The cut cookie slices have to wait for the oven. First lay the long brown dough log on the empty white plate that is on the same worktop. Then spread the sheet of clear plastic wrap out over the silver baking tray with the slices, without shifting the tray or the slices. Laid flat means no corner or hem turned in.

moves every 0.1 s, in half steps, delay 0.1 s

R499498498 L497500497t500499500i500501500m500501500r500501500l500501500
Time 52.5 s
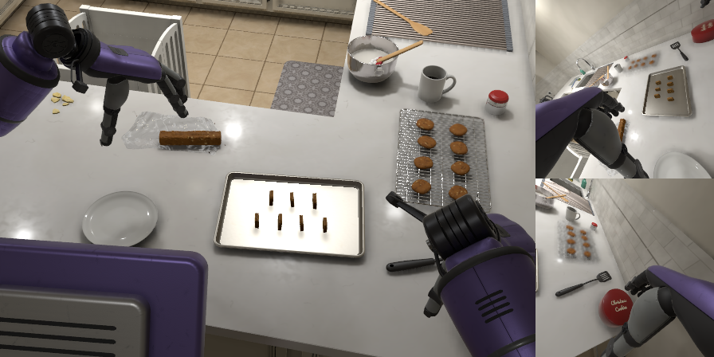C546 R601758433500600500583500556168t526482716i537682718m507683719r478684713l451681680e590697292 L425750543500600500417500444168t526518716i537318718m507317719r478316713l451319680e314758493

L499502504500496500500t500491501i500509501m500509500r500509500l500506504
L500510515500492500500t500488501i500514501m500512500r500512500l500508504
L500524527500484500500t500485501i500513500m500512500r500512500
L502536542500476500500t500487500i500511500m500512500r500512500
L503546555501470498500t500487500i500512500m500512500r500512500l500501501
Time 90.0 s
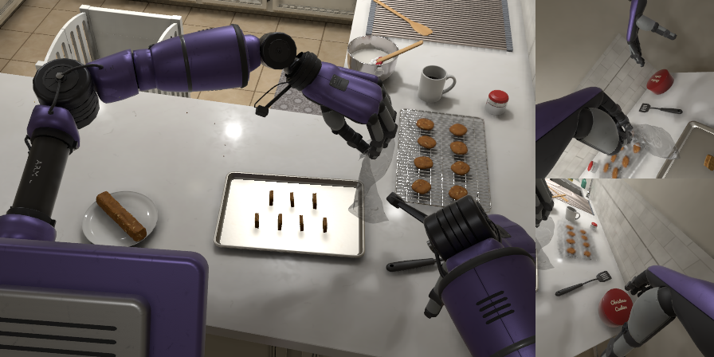C546 R602758433500600500583500556168t526482716i537682718m507683719r478684713l451681680e591697291 L561762534536593508414530542000t526424714i536402719m507405717r479406712l452402691e390705512

L471528506
L462524503
L452516498
L447514495
L446516492
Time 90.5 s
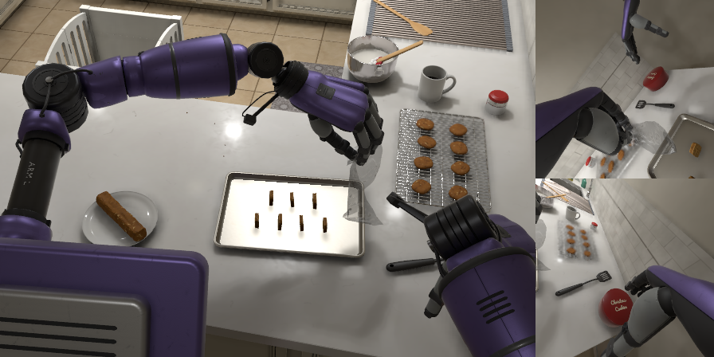C546 R602758433500600500583500556168t526482716i537682718m507683719r478684713l451681680e591697291 L553769536537593508414530542000t526424714i536402719m507405717r479406712l452402691e382709513

L446518492e487506500
L447518490e490492497
L445518490
L445520488499502502500
L445524490
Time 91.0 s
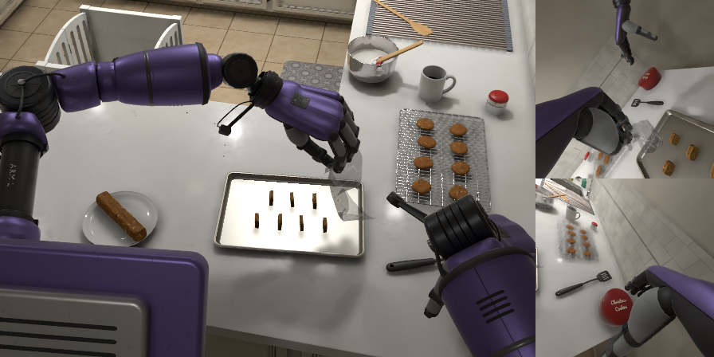C546 R602758433500600500583500556168t526482716i537682718m507683719r478684713l451681680e590697291 L540774533537592508415531542000t526424714i536402719m507405717r479406712l452402691e367710513

L447528489498502499500
L450530487499502498500
L450530485499502498500e484516499
L454526486499502498500e488508499
L465516492
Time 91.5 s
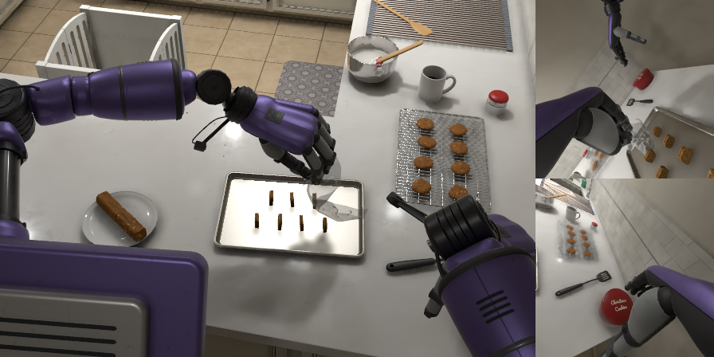C546 R601758433500600500583500556168t526482716i537682718m507683719r478684713l451681680e591697291 L526782530541591509416533542000t526424714i536402719m507405717r479406712l452402691e352718511

L476512495499500502500
L488506497499500502500
hold
hold
hold
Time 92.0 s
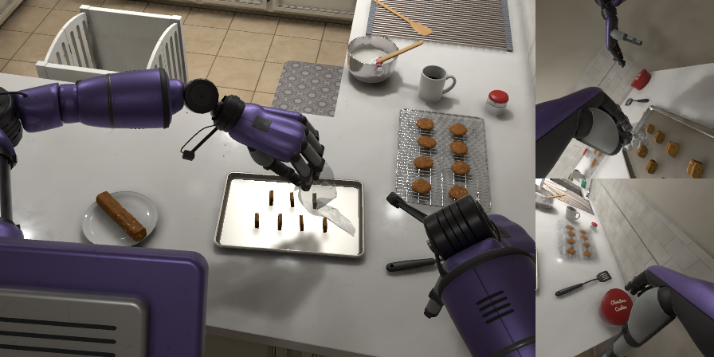C546 R602758433500600500583500556168t526482716i537682718m507683719r478684713l451681680e591697291 L521785529542590509416535542000t526424714i536402719m507405717r479406712l452402691e346721510

hold
hold
hold
hold
hold
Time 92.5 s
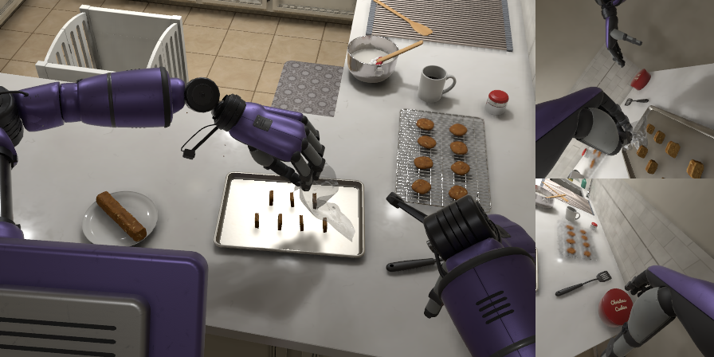C546 R601758433500600500583500556168t526482716i537682718m507683719r478684713l451681680e591697291 L521785529542591509416534543000t526424714i536402719m507405717r479406712l452402691e346720510

hold
hold
hold
hold
hold
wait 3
